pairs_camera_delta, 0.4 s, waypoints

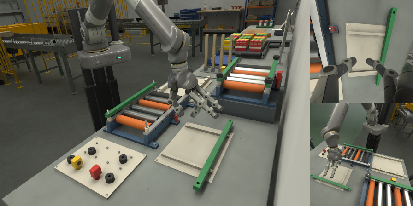R 129 36 813, 21 90 37, 82 4 -57, 27, tips 0 -26 176, 30 125 157, 0 24 178, -30 125 157. Base. Camera 538, -8 -89 -45

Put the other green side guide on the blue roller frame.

position x=+76 y=+50 z=-63 rotation rx=-1.2 ry=+0.9 rz=-1.6 grip=-1 thumb thumb_x=+0 thumb_y=+1 thumb_z=+0 index index_x=+0 index_y=+0 index_z=+0 middle middle_x=+0 middle_y=-1 middle_z=+0 ring ring_x=+0 ring_y=-1 ring_z=+0
